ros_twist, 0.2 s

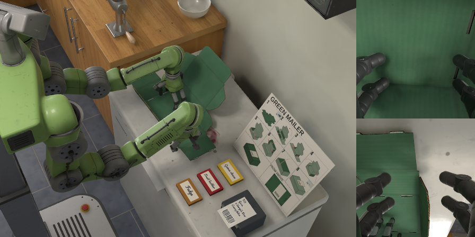R 517 -150 78, 6 26 -96, -100 -4 -7, 60, tips 19 -38 147, 18 38 146, -18 43 146, -18 -38 146. L 601 90 25, 0 0 -100, -12 99 0, 85, tips 19 55 147, 18 -47 147, -18 -45 147, -18 61 147. Base. Camera -56 -1093 1623, 31 53 -79, 88 -48 2

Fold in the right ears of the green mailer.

right_twist: {linear: {x: 0.037, y: -0.026, z: -0.141}, angular: {x: 0.15, y: 0.28, z: 0.11}}
right_gripper: {position: 0.061}
right_thumb: {thumb_x: 0.000, thumb_y: 0.000, thumb_z: 0.000}
right_index: {index_x: 0.000, index_y: 0.000, index_z: 0.000}
right_middle: {middle_x: 0.000, middle_y: -0.015, middle_z: 0.000}
right_ring: {ring_x: 0.000, ring_y: 0.000, ring_z: 0.000}
left_twist: {linear: {x: -0.048, y: 0.015, z: 0.009}, angular: {x: -0.01, y: -0.02, z: 0.78}}
left_gripper: {position: 0.090}
left_thumb: {thumb_x: 0.000, thumb_y: 0.020, thumb_z: -0.001}
left_index: {index_x: 0.000, index_y: 0.000, index_z: 0.000}
left_middle: {middle_x: 0.000, middle_y: 0.000, middle_z: 0.000}
left_ring: {ring_x: 0.000, ring_y: 0.000, ring_z: 0.000}
cmd_vel: {linear: {x: 0.000, y: 0.000}, angular: {z: 0.00}}
